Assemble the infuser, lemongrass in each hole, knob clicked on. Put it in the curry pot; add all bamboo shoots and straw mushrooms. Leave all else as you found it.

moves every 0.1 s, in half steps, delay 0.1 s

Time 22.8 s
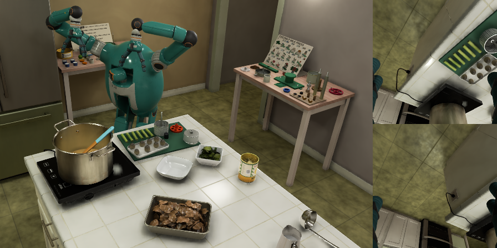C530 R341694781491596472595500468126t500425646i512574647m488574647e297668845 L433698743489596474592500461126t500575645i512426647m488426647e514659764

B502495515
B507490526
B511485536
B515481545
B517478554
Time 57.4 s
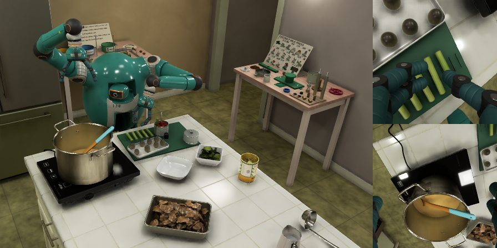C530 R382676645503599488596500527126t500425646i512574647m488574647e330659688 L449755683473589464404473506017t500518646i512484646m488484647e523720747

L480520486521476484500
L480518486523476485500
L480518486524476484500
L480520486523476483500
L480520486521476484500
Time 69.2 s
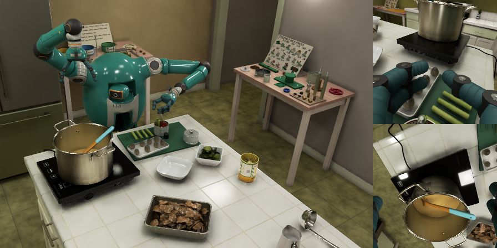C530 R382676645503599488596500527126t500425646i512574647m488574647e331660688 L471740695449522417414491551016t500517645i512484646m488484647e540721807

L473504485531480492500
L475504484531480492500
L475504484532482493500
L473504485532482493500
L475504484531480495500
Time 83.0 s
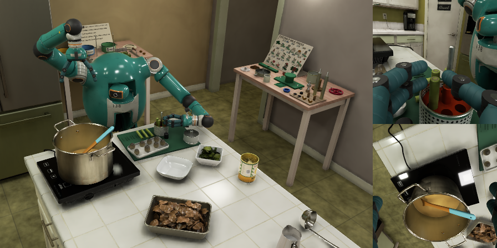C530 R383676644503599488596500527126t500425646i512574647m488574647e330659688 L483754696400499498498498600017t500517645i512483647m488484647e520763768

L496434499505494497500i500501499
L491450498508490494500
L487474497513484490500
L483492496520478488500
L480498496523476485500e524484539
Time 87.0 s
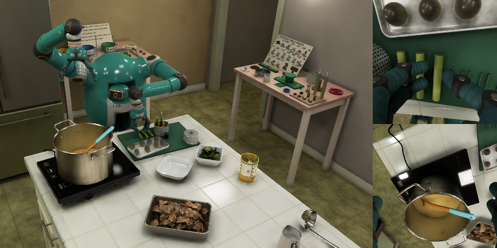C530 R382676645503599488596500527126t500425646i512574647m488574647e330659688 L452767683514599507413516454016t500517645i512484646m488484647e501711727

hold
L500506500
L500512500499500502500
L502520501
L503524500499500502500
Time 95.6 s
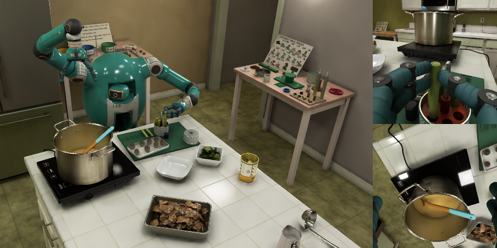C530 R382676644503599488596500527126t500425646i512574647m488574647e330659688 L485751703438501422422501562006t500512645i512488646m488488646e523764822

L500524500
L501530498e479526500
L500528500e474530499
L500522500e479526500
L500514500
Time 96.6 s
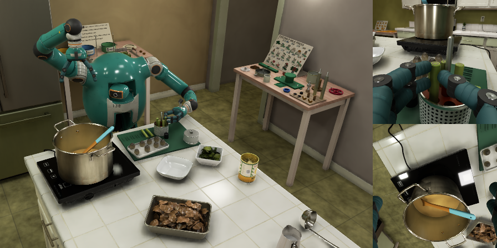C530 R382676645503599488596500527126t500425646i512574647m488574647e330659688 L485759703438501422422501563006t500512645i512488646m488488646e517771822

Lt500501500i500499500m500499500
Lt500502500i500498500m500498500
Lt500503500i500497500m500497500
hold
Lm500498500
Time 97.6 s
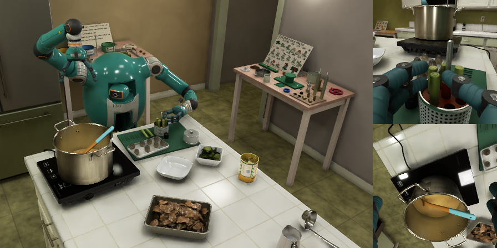C530 R382676644503599488596500527126t500425646i512574647m488574647e330659688 L485758703438501422422501562016t500517645i512484646m488484647e517771822

L500430500
L496428499503498500500
L490440497510494498500
L484462491518488497500
L479484490524486497500
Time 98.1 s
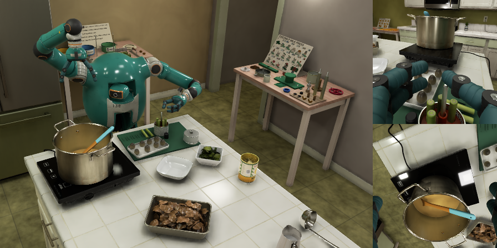C530 R383676645503599488596500527126t500425646i512574647m488574647e330659688 L484740703440506420420499560016t500517645i512484646m488484647e527758821

L481496492521488497500
L485500493517490499500e530386489
L490500494514490499500e519398484
L490500494515490497500e513414482
L485500495518492497500e507458477
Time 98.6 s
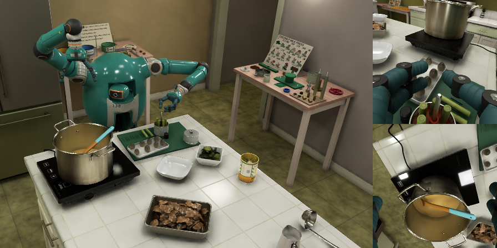C530 R382676645503599488596500527126t500425646i512574647m488574647e330659688 L480739700450522416413492549016t500517645i512484646m488484647e538725819

L481500492524488497500e506516468
L479498487527482496500e506544453
L480498486529478496500e507538433
L479500485531478495500e508522417
L476500485532478493500
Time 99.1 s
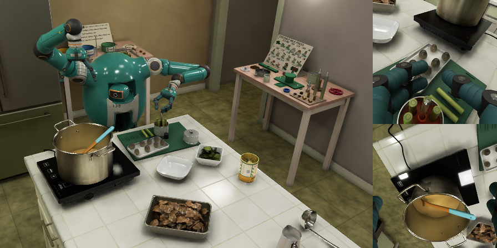C530 R383676644503599488596500527126t500425646i512574647m488574647e331659688 L475740698463544418407485533016t500517645i512484646m488484647e540726807

L476498485532480493500
L475502486534480494500
L476502485532480496500
L476500485531480495500
L476500485532480493500
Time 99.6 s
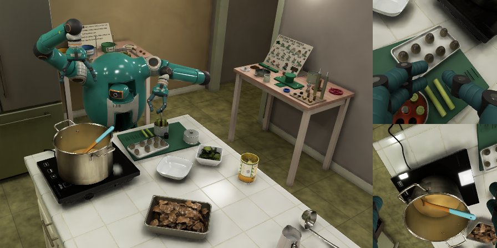C530 R383676644503599488596500527126t500425646i512574647m488574647e330659688 L469740694480566428402483512016t500517645i512484646m488484647e538725778

L476500485532480493500
L476502485534480494500e459456415
L476504485532480496500e457458424
L479510485531482495500
L482526487531482495500
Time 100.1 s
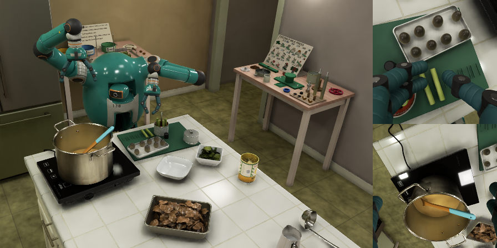C530 R382676645503599488596500527126t500425646i512574647m488574647e330659688 L462741690497587452402489486016t500517645i512484646m488484647e528714753

L486536488531480495500
L489548491531480495500e466482460
L492556494531480495500e468478467
L492556494531480495500e465490467
L492558494531482495500e465494467
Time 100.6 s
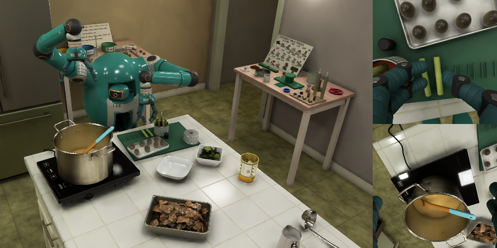C530 R382676645503599488596500527126t500425646i512574647m488574647e331659688 L460754688509598481406502466016t500517645i512484646m488484647e517710740

L492556494529482496500e463496469
L495550493527484496500e467506471
L497534495518488497500e473504479
L497524497513492498500e485500487
L498508499
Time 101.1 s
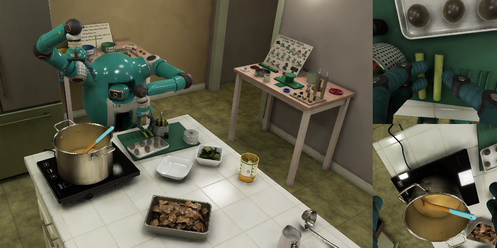C530 R382676644503599488596500527126t500425646i512574647m488574647e330659688 L458767687514599506412515455016t500517645i512484646m488484647e508711732

hold
hold
hold
L500506500
L500514500
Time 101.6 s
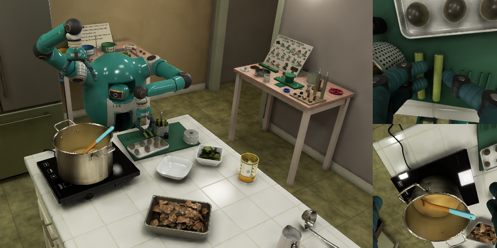C530 R382676645503599488596500527126t500425646i512574647m488574647e330659688 L458767687514599507413516454016t500517645i512484646m488484647e507710731

L500522500
L501524498
L501522498
L500518500499498502500
L500516500
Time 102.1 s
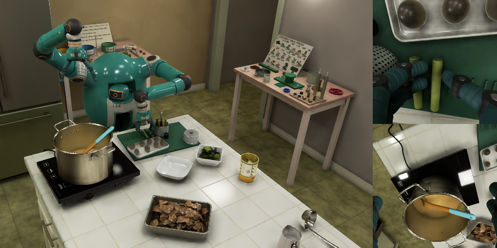C530 R382676644503599488596500527126t500425646i512574647m488574647e330660688 L459772687514599507413516454016t500517645i512484646m488484647e507713731

L500514500500500500500
L500512500
L500508500
L500506500
Lt500501501
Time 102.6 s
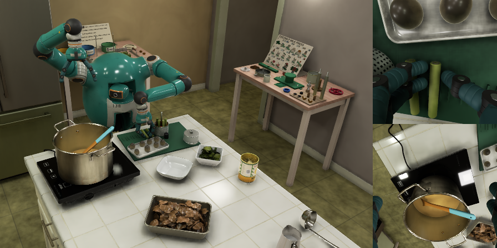C530 R382676645503599488596500527126t500425646i512574647m488574647e330659688 L458776687514599507413515454015t500516645i512484646m488484647e507715731

Lt500502501
hold
Lt500498501i500504500m500504500
Lt500497501m500505500
Li500505500m500505500
Lt500496501i500505500m500505500
Lt500499500i500501500m500501500
Lt500495498i500503498m500505498
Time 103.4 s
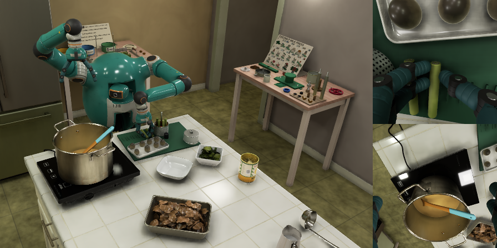C530 R382676645503599488596500527126t500425646i512574647m488574647e330660688 L458775686513599507413515454009t500513646i512487647m488487647e507715731

Lt500491495i500507496m500508496
Lt500488494i500510496m500510495
Lt500489495i500509497
Lm500510496
L502502501
L502498501
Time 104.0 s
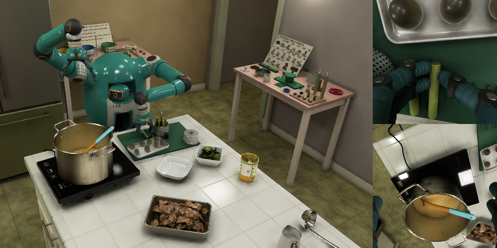C530 R382676645503599488596500527126t500425646i512574647m488574647e331660688 L458776687514599507413515454006t500512644i512488646m488488646e507715731

L502490501
L502474501497502500500
L502460504493506502500
L505448507483510504500
L508442509478514505500
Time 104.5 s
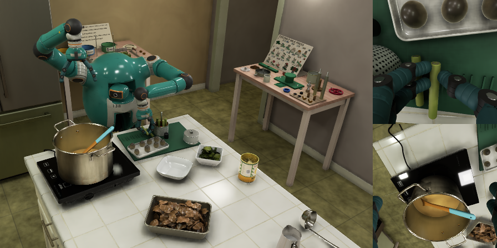C530 R382676644503599488596500527126t500425646i512574647m488574647e330659688 L459769687513599502411512456006t500512644i512488646m488488646e509712732

L508440512474518506500
L508440512471520507500
L509438511471520507500
L508438512471520507500
L508440512471518507500
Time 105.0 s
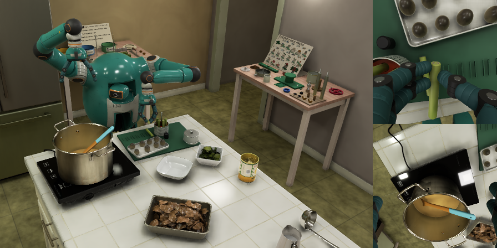C530 R382676645503599488596500527126t500425646i512574647m488574647e330660688 L461752689505596474404497471006t500512644i512488646m488488646e520705743

L509440511471518507500
L509440511472520505500
L508442512472520505500
L510452513471520507500
L512464513471520507500
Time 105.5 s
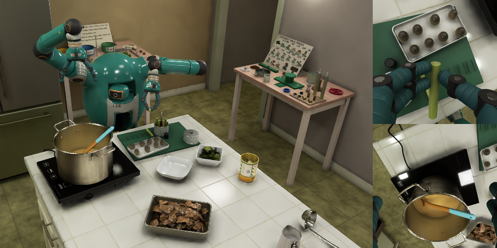C530 R382676644503599488596500527126t500425646i512574647m488574647e330660688 L462736692494587451401487490006t500512644i512488646m488488646e529700758

L515478516472520508500
L517490517472520508500
L517496517471518507500
L516496519471518507500e522514595
L516498519471520507500e514506601
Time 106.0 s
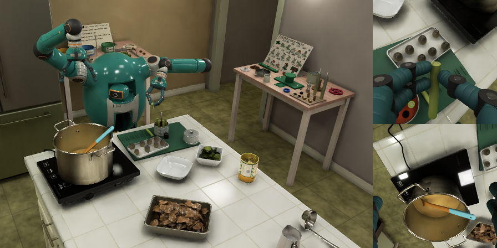C530 R383676644503599488596500527126t500425646i512574647m488574647e330660688 L466730696476567430403481515006t500512644i512488646m488488646e538705779

L516498519471520507500
L514498517471520507500
L515500516471520507500
L515498516469520508500
L513498516472520508500i500509496
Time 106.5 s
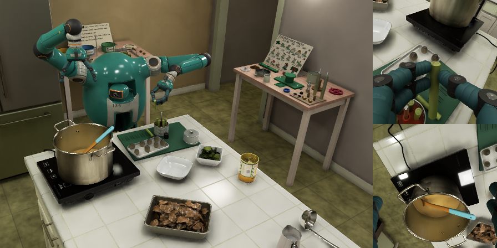C530 R383676644503599488596500527126t500425646i512574647m488574647e330659688 L470729701460546421408483536006t500512644i512488646m488488646e540705806

L508498515479518506500
L508496509483512504500
L507498504485508503500
L507500504487508502500
L508498506486510504500e504554514
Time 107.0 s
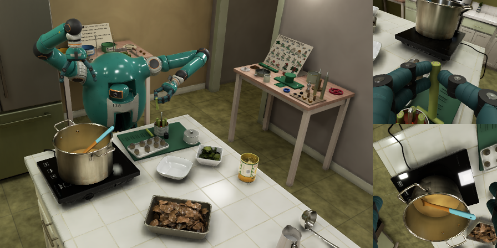C530 R382676644503599488596500527126t500425646i512574647m488574647e330659688 L473728704447527420416487552006t500512644i512489646m488488646e537701817

L509496511482512503500e503580518
L509496511479512503500
L512498510479512506500
L515496513476514506500
L515498513476516503500
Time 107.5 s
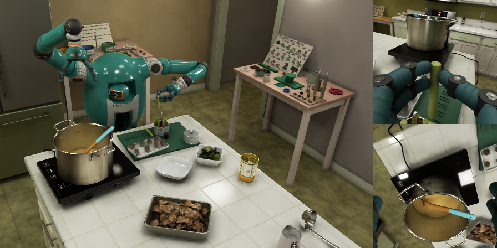C530 R382676645503599488596500527126t500425646i512574647m488574647e330659688 L475727706438513423422493562006t500512644i512489646m488488646e537725821

L511500509482512503500
L506500505489506504500
hold
hold
hold
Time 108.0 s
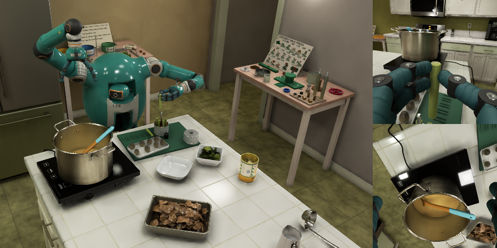C530 R382676645503599488596500527126t500425646i512574647m488574647e330659688 L477727709431500427427500569006t500512644i512489646m488488646e532747822

hold
L498512499
L497526497
L497544497
L498558499e481538507
L498562499e478540507
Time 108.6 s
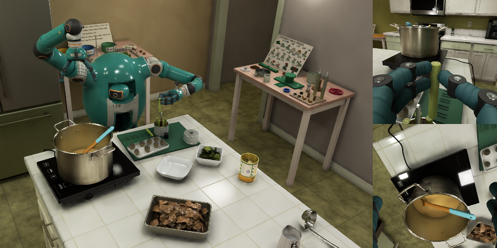C530 R382676644503599488596500527126t500425646i512574647m488574647e330659688 L477732708431500427427500569006t500512644i512489646m488488646e531750822

L498560499e476540506
L500550500e473542504
L503540500500500500500e473542504
L501528498
L500518500
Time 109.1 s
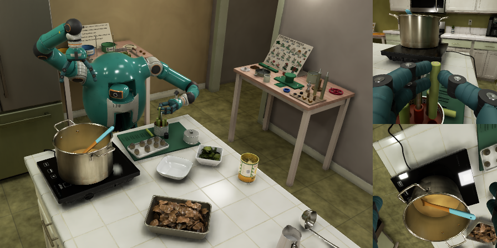C530 R383676644503599488596500527126t500425646i512574647m488574647e330659688 L477748708431500427427500569006t500512644i512489646m488488646e523762824

hold
L500502500
hold
hold
L500504500
L500508500
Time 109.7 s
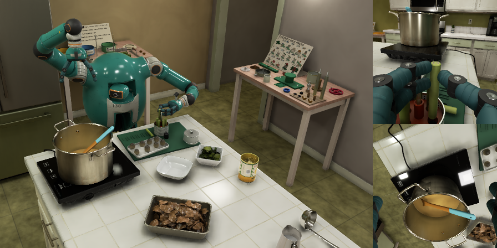C530 R382676644503599488596500527126t500425646i512574647m488574647e330659688 L477750708431500428428500569006t500512644i512489646m488488646e522764824

L500512500
L500514500
L500520500
L500524500e480524502
L500522500e477528499
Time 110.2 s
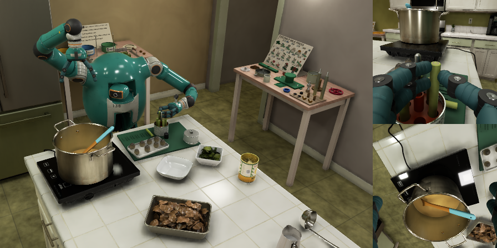C530 R382676644503599488596500527126t500425646i512574647m488574647e330659688 L476753708431500427427500569006t500512644i512489646m488488646e520766824

L500518500e480524499
L500512500e489512501
hold
L500502500
hold
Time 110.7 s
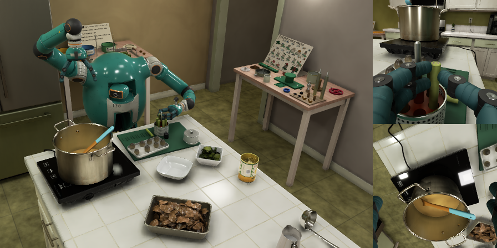C530 R382676645503599488596500527126t500425646i512574647m488574647e330659688 L476757708431500428428500569006t500512644i512489646m488488646e516771824

hold
hold
Lt500494498i500506498m500506498
Lt500499500i500501500m500501500
Lt500501500i500499500m500499500
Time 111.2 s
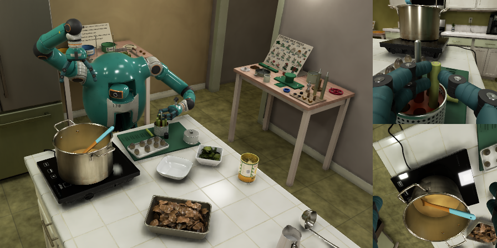C530 R382676645503599488596500527126t500425646i512574647m488574647e330659688 L476757708431500428428500569007t500512645i512489646m488488646e516771824

Lt500502500i500497500m500497500
Lt500502499
hold
Lm500498500
Lt500501501i500499500
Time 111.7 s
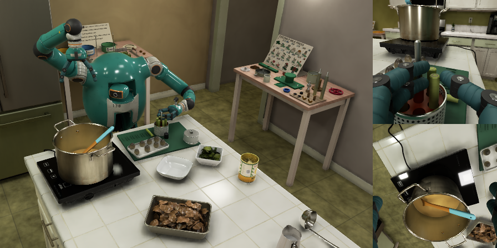C530 R382676645503599488596500527126t500425646i512574647m488574647e330659688 L476757708431500428428500569012t500515644i512486646m488485646e516771824

L500496500t500502501i500498500
L500484500
L500466500
L499444502
L499432502
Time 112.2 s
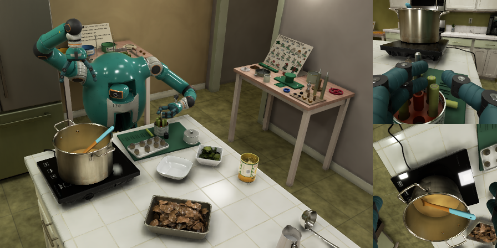C530 R382676644503599488596500527126t500425646i512574647m488574647e330659688 L476752708431500428428500569016t500517645i512484646m488484647e518769824

L498436499506498500500
L495450493513492498500t500501500
L492470491518486497500e556398503
L489490491524484497500
L488500490527482496500
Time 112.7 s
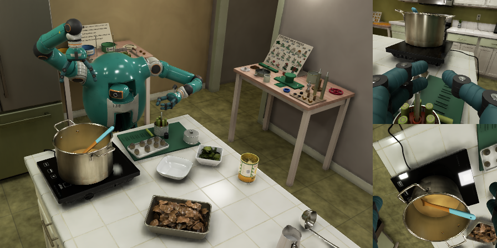C530 R383676644503599488596500527126t500425646i512574647m488574647e331659688 L476739707437510423422494563017t500518645i512484646m488484647e530751822

L489500488525482495500e535330475
L492502491520486496500e518360473
L497502495515492497500e504406480
L498502496514492499500e503450487
L498502496513492500500e502488488
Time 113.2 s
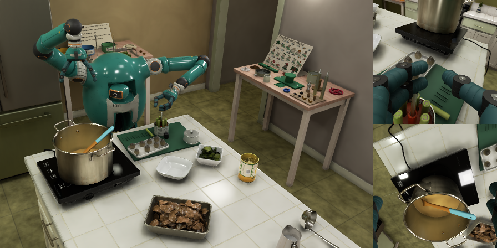C530 R382676644503599488596500527126t500425646i512574647m488574647e330659688 L474740704447527419415487551017t500518645i512484646m488484647e538713817

L497502495514490499500
L492500491520486496500
L490502487525482495500e508564454
L493502486525482495500e500608435
L496502489525482495500e492624420
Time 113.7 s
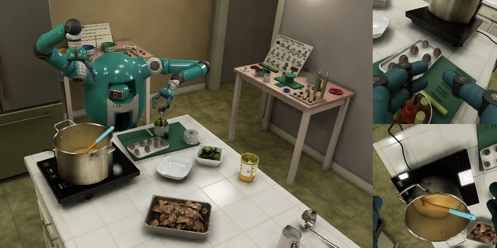C530 R382676645503599488596500527126t500425646i512574647m488574647e330659688 L472740702459543420409481537017t500518645i512484646m488484647e540720811

L495506490525482495500e490582413
L492502488526482494500e496516410
L490504487529480493500e495478407
L490504487531480495500e491468406
L490504487531480495500
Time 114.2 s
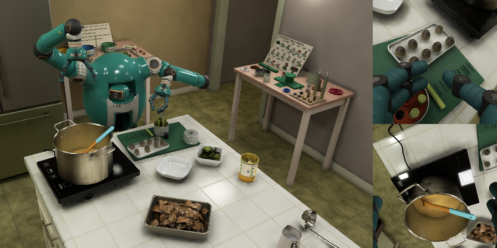C530 R382676645503599488596500527126t500425646i512574647m488574647e331659688 L470741698475564427403479515017t500518645i512484646m488484647e538735787

L492506485532480493500
L490506484531480492500
L490512487529480493500
L492520488531480495500
L493530489531480495500
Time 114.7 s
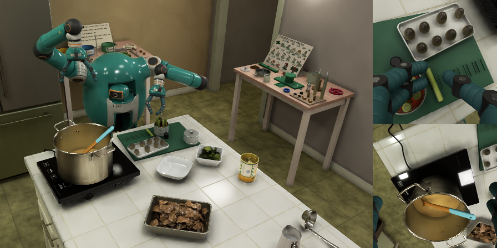C530 R382676644503599488596500527126t500425646i512574647m488574647e331659688 L468744695490582444402483493017t500518645i512484646m488484647e533726763

L495536490529480493500m500499500
L494538492529480493500e475472458
L495536490529480496500e480454465
L495536490529480496500e478454468
L495538490529480496500e471470463
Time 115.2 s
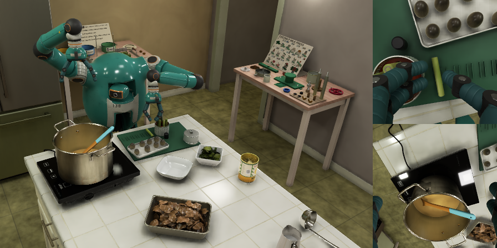C530 R382676645503599488596500527126t500425646i512574647m488574647e330659688 L467753693504595469405494470017t500518645i512484646m488484646e525719749

L495534488528480495500m500498500e469474463
L493538489528480495500m500499500e467482461
L493534489528482495500e465484465
L495532493525484495500m500501500e468486470
L498522496517488496500e477488481
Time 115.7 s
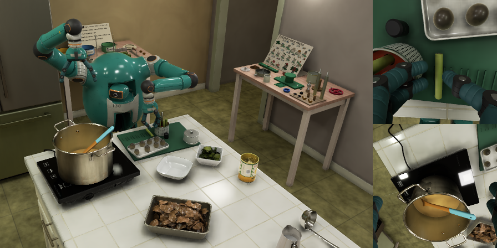C530 R382676645503599488596500527126t500425646i512574647m488574647e330659688 L465764691513599501413511452016t500518645i512484646m488485645e516712739

L500516497508494499500e489494488
L503510500504498501500m500496502
Lm500495502
Lm500494502
Lm500494502
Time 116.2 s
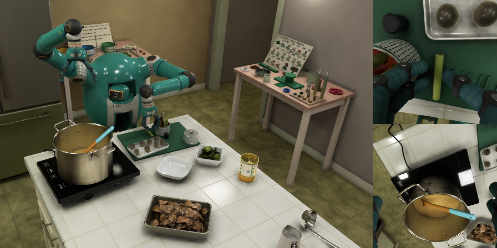C530 R382676644503599488596500527126t500425646i512574647m488574647e331660688 L465767690514599509416516448016t500518645i512484646m488486646e513710736

L500502500t500507500i500493500m500486502
L497496497t500515500i500484500m500476501
L494488495t500523500i500477500m500466499
L488474492t500526500i500473500m500459495
L487460494497498503500t500526500i500473500m500457492e491460498
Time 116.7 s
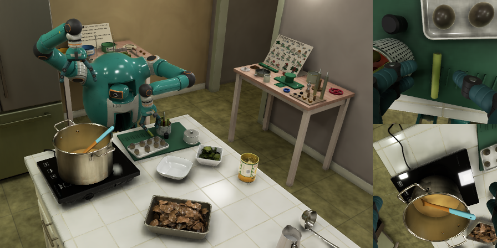C530 R383676644503599488596500527126t500425646i512574647m488574647e331660688 L465765690513599508416516449045t500531645i512471647m488466647e512710735

L491446495496496505500t500518500m500471494e498446506
L498436499495494506500m500496501
L503432503494492508500m500512504
L512434508492490509500m500515505
L521448518495492509500
